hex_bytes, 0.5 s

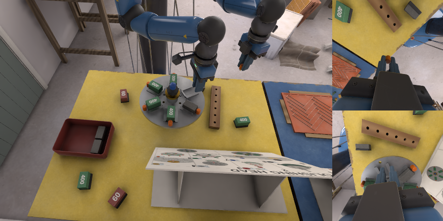R 123 521 451, -1 100 -1, 26 0 -97, 15. L 317 517 559, -1 100 0, -44 0 90, 14. Base. Camera 645, 1 84 55, 100 -1 0

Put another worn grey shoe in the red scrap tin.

AA34899BF8057F5A684C6800800800800800800FFF800800800
